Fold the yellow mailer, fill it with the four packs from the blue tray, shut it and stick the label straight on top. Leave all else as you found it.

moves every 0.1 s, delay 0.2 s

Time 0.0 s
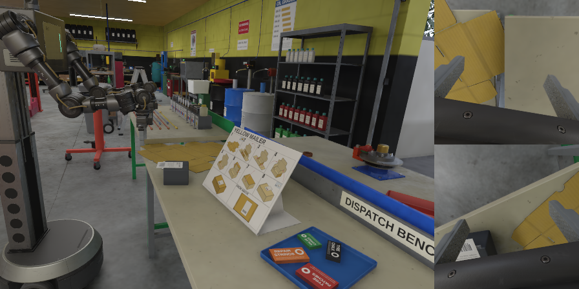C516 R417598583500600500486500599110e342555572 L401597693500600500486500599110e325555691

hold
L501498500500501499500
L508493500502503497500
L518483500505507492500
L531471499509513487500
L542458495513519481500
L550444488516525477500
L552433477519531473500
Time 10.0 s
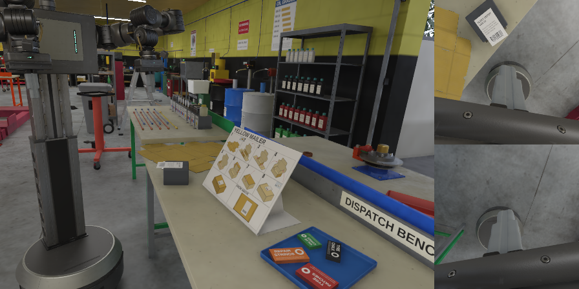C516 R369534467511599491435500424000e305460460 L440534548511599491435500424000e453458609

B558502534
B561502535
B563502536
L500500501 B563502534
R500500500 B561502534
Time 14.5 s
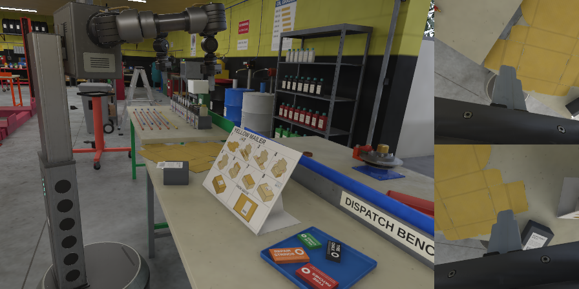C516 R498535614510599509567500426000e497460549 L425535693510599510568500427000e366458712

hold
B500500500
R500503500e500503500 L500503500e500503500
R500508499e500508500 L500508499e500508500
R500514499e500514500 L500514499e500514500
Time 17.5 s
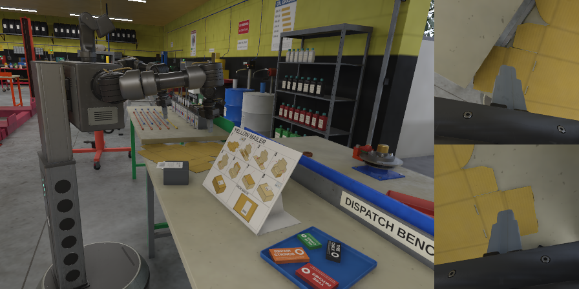C516 R498591614510599509567500426000e497515549 L426591693510599510568501427000e366513712

R499509500e499512499 L499510500e500511499
Le499506500
hold
R500501499
hold
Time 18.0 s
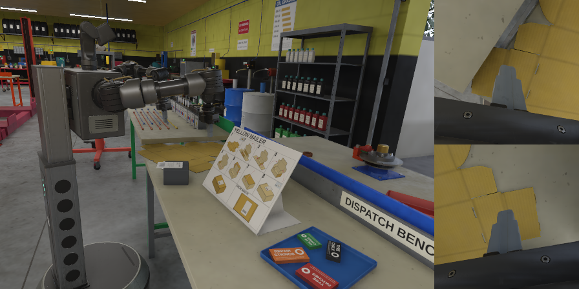C516 R498595614510599509567500426000e497520549 L425595693510599510568501427000e366518712

hold
R500502501 L502503499
R497512507500500501500e497500508 L507513497498500500500e508500497
R494525515499500503500e494499518 L514526494497500501500e515499493
R491541525499499506500e489502530 L523542492495500501500e525502489
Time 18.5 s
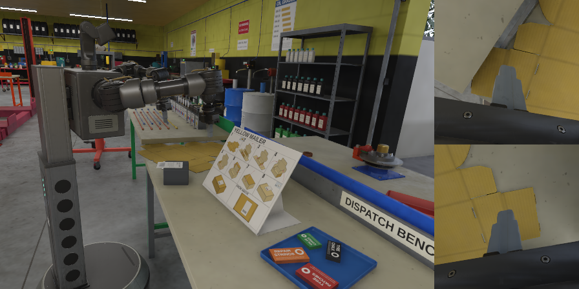C516 R498597615510599509567500426000e497521550 L426597693510599509568500427000e367519712

R490551533499499507500e487514538 L530553490493501501500e533515486
R489558536499499507500 L534560489492501501500
R488558536499500507500 L534559489492501501500
R489552531499500506500 L528552490493500501500
R491544524499500505500 L520542492495500500500
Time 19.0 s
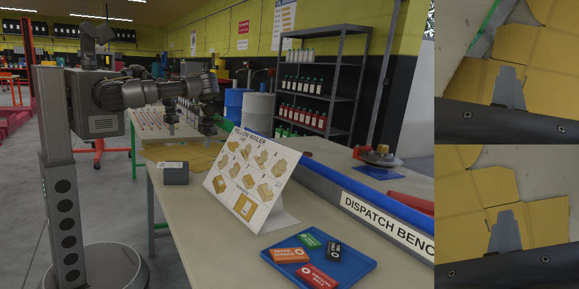C516 R493620629499600507568506427000e491530567 L440621688506600498568494427000e381528705

R494531514 L511530495
R497520506 L504519498
R501511501 L503510498500500500500
R504510500501499500500 L505510497
R511510498 L512510495499499500500
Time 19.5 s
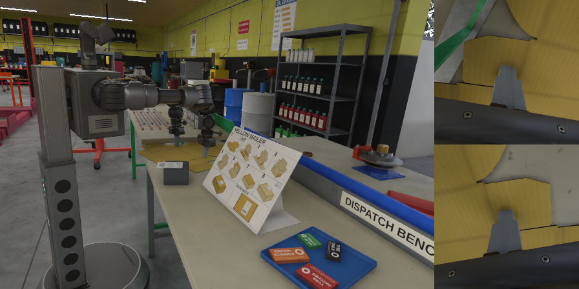C516 R491633636495600506568508427000e486540577 L445633686506600494568492427000e387538701

R520510497500498501500 L520510491499498500500
R527510496499498500500 L528511489499497500500
R531510495499498500500 L532511488
R532511495500498500500 L532511487498498499500
R532510495500498500500 L531511487498498498500
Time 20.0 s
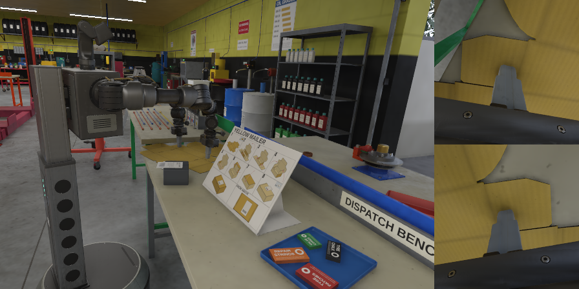C516 R498633635494600506570509429000e485540577 L451633683505600495570493429000e394539695

R531510495500498500500 L529511488498498499500
R530510495499498500500 L527511490499498499500
R526511496499498500500 L520511492
R522511497 L514511495499499499500
R515510498500499499500
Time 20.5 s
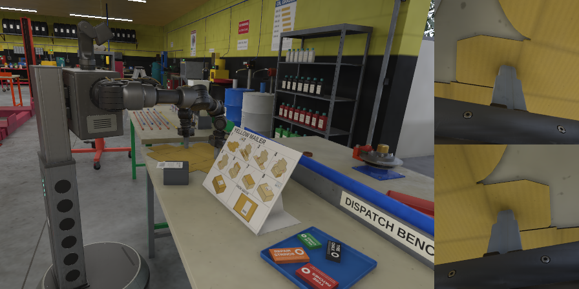C516 R509633633493600506572510431000e484542580 L462633679506600495573493432000e403541685

hold
hold
hold
R509509497 L505509499
R511507496 L507507498
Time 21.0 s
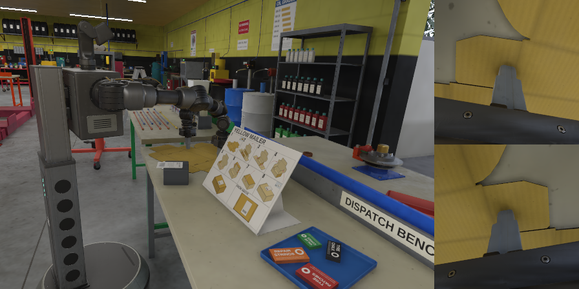C516 R512633633493600507573510432000e483542580 L463633678506600495573492432000e403541684

R513501495 L507500499
R514495493 L502494503
R521492485498501499500 L488491515500501501500
R526491478498500498500 L472491527501500501500
R529496473498500497500 L462497533501500501500
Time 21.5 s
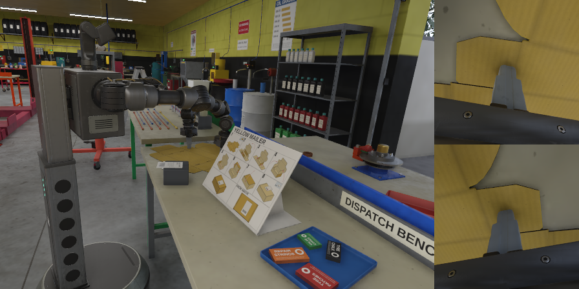C516 R517632629493600506573509432000e484541579 L464632680505600495573492432000e403539686

R527502476 L464503532501500501500
R518508484 L477508521
R509511493 L491510509501500501500
R502510498 L500509500
R500507499 L501507499
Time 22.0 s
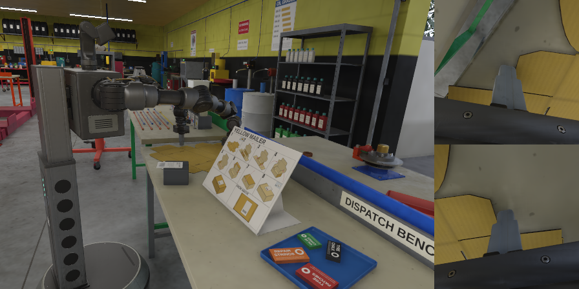C516 R527633620496600504573506432000e486543576 L451633692504600496573494432000e392539697

hold
hold
R497504501 L501504498
R496503503 L502503496
R493503504 L504500494
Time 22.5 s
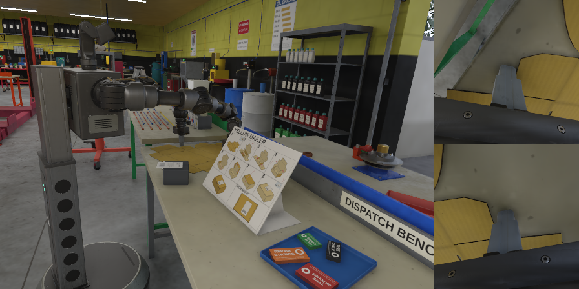C516 R527634620496600504573505432000e486544576 L451634692504600497573495432000e393539696

R491502506 L505496492
R492502505 L505490494498500499500
L504484497497500498500
R495502503500500501500 L505480496495500495500
L508478493493500492500
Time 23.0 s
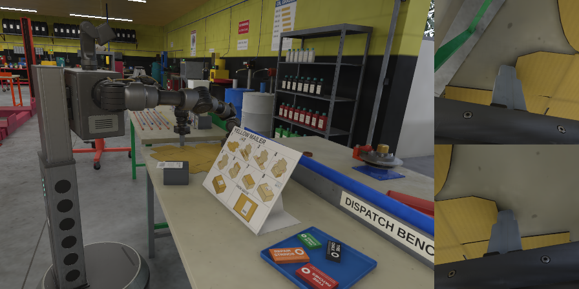C516 R526634621497600503573505432000e486543576 L453631690505600495573494432000e393538696

L512478490490500488500
L516479486486500484500
L519482483484501482500
L521487480483501481500
L523495479485500483500
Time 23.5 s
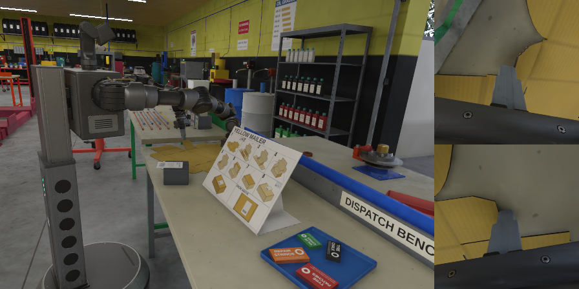C516 R526634621497600503573504431000e485543577 L458620685523595479569468435000e383536705

L523504479488500487500
L521515480496500496500
L520522482503500505500
L520520484511500513500
L518520485516500518500
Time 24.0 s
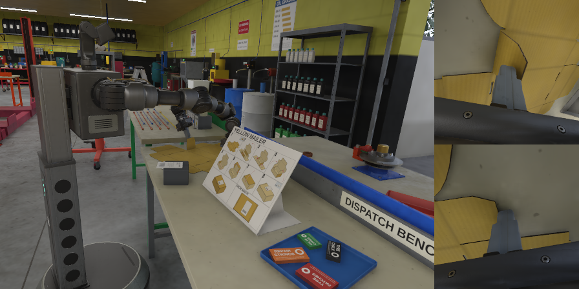C516 R525634621497600503572504431000e485543577 L467622676536587466563451440000e383544704

L515520486517500518500
L511521490515500516500
L507520494510500511500
L504517497506500506500
R496500504 L502512500
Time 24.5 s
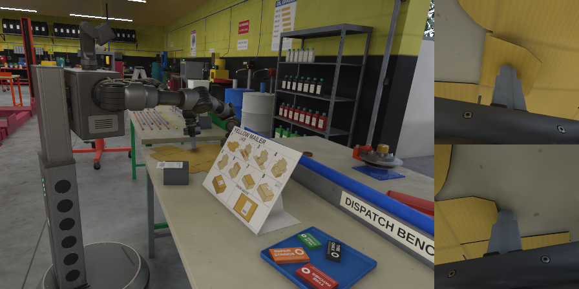C516 R525634621496600503573505431000e485543577 L474632670512599488572483432000e407542679

R495498506 L501512500
R494493507
R494489508502499503500
R492484510504499505500
R490481511507499508500
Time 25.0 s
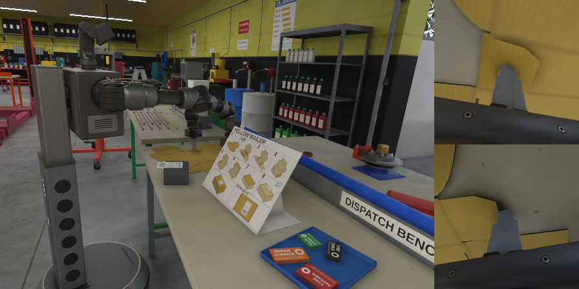C516 R525631621497600503573504431000e486541576 L474632669510599491572486432000e409543676

R487480514510499512500
R484480517513499515500
R480484520515499518500
R478488522516499519500
R476495523516500519500
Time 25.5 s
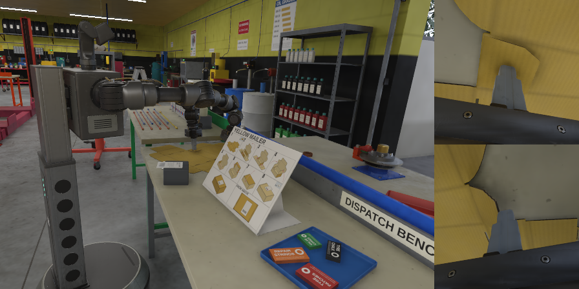C516 R520620626480596519570528434000e490536570 L474632669510599491572486432000e409543675

R476502523514500516500
R478513522507500509500
R481520520500500501500
R483520519492500491500
R483520518486500484500
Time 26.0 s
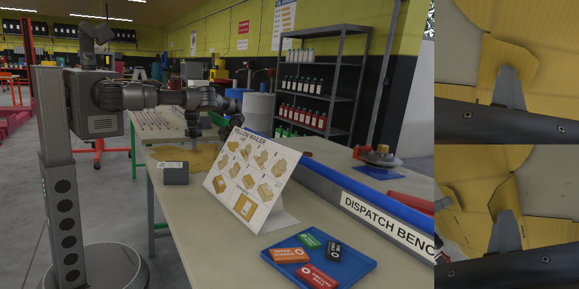C516 R510621635463586535563551441000e491542568 L474632669510599491572486432000e409543676

R484521516483500481500
R488522514484500482500
R493520510488500487500
R496516506492500492500
R500510503
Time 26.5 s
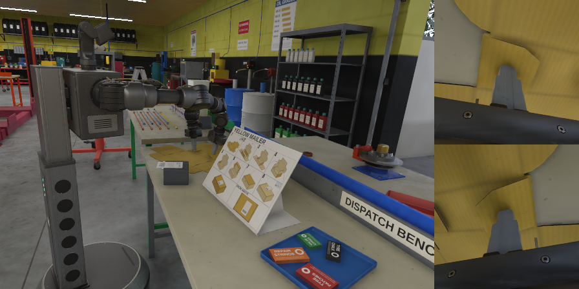C516 R503630642487598513572518433000e481542583 L474632669511599491572486432000e409543675

R501505501 L501511500
R504497499 L501505501
R507490496 L499498502
R514480491 L494487506
R520475483 L488476512
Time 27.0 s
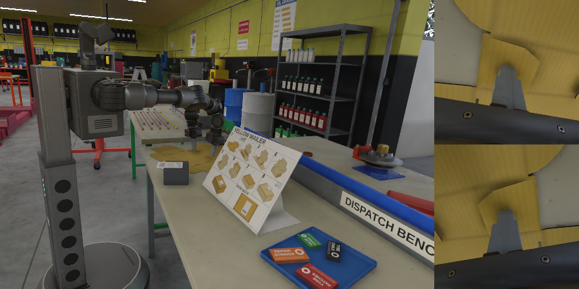C516 R503630642490599510572514432000e480541584 L474632670510599490572486432000e409542676

R527476472498500498500 L477472519501500500500
R530483463497500496500 L468478524501500502500
R522493453496500496500 L458487524503500504500e471482533
R509500446496500496500 L450494519504499506500e470484531
R489505441497500497500 L445500498504500505500
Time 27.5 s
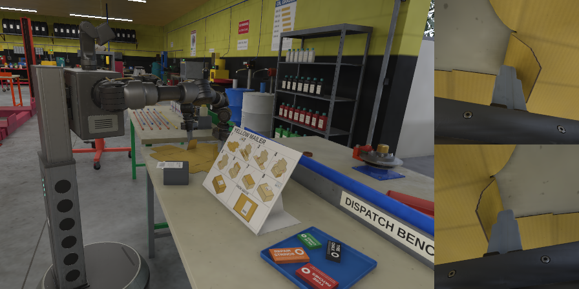C516 R514621628494600506572509432000e488533573 L463622679508599492572489432000e399534690

R474506440 L443504478502500503500
R465509439 L442507464
R464510439 L442509460
R464512440 L444511458
R464514443 L445512457
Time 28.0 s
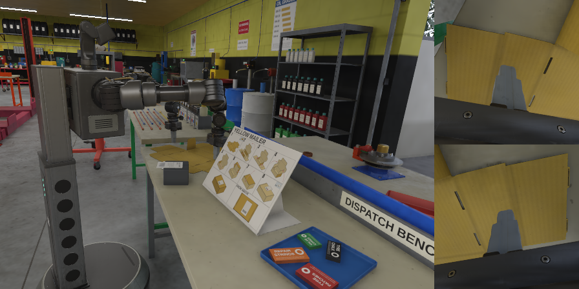C516 R503625600497600504573505431000e500532541 L436624671504600497573495432000e385533703

R467517452 L449515458e497511503
R472518464 L456518460e506508496
R483517480 L471518472e511502492
R492514492 L485515484
R498509500 L496512495
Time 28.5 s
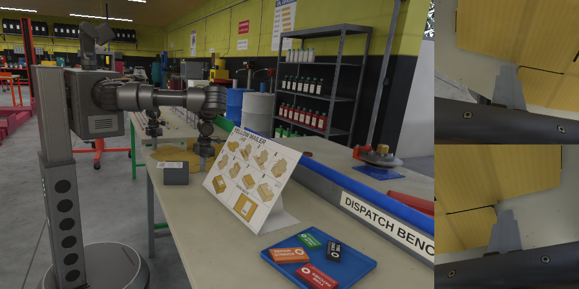C516 R489632580497600504573505431000e502537523 L413631653504600497573494432000e384538704

R499505501 L499509498
hold
hold
R498502502 L502502498
R495502503 L503502496
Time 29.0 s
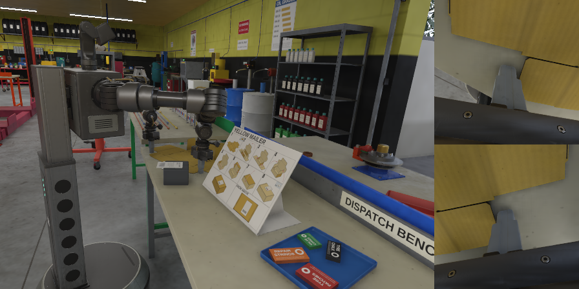C516 R488634579497600503573505431000e501538524 L412634651504600496573495432000e385539703

R494502503 L506502494500501500500
R493502503 L508501493
L508497493
L507492494499500499500
L504485497498500498500
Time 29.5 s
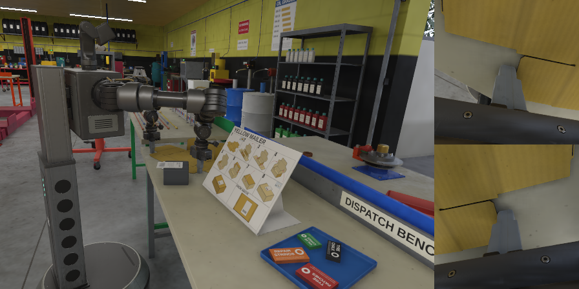C516 R487634580497600503573504431000e502538525 L414634649503600497572495431000e388539701

L506481495496500495500
L509478493493500492500
L512477490490500488500
L516478486486500485500
R497502502 L519481483484500482500
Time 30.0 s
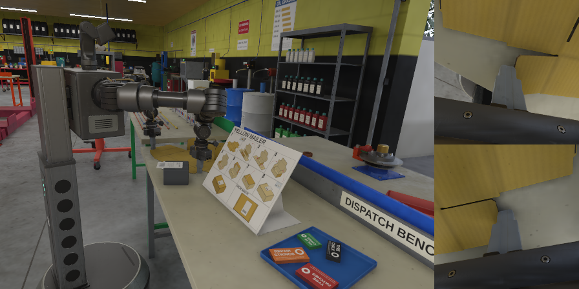C516 R487634580497600503573504431000e502538525 L416625647511599490572485432000e382535705

L522485480482500481500
L523492479483500482500e467527515
L523502479487500487500
L522513480
L521518481502500502500
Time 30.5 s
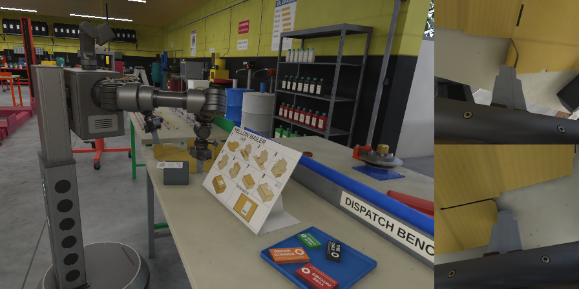C516 R487634580497600503572504431000e502538525 L425618639536587466563450440000e367543713

L519517484509500510500
L517519484515500516500
L516520485517500519500
L513520489516500516500
L509519493512500512500
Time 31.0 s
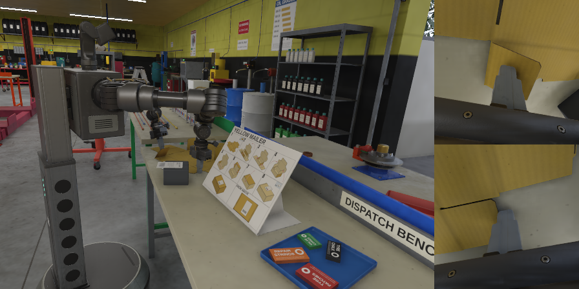C516 R487634580497600503572504431000e501538525 L433627631521595479569470434000e392542697

R497502502 L504517497507500507500
R496501503 L502514499
R495499504 L501512499
R495495505
R494489507502500503500
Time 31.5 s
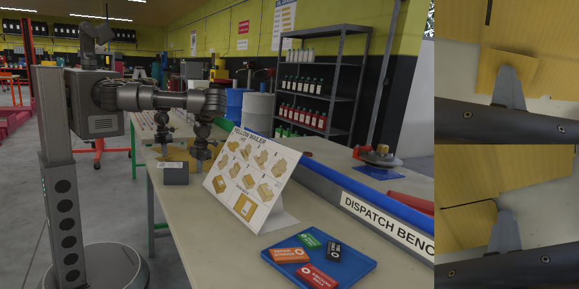C516 R486634580497600503572504431000e502538525 L436632629510599491571486431000e402541685

R493484508503500504500
R491480510506500507500
R489478512509499510500
R485478516513499515500
R482481518515499517500
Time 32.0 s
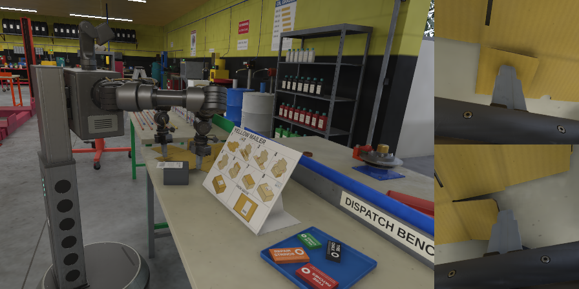C516 R485626581492599509571512431000e501535521 L436632629510599491571486431000e403541685

R479486521517499519500e499508471
R477491522517499519500
R477499523514500517500
R478508522510500513500
R480517520502500504500
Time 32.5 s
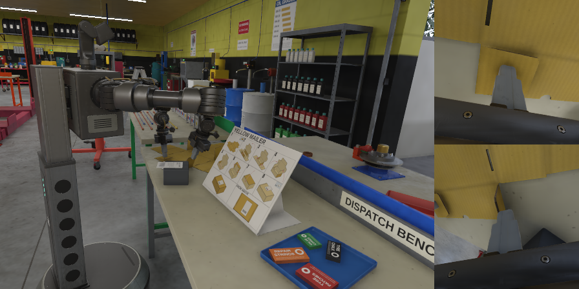C516 R476617590467588533564547439000e500537508 L436632629511599491571486431000e403541685

R483518518495500494500
R483519517488500486500
R484520517484500482500
R487521514484500482500
R491521510486500485500e491494565
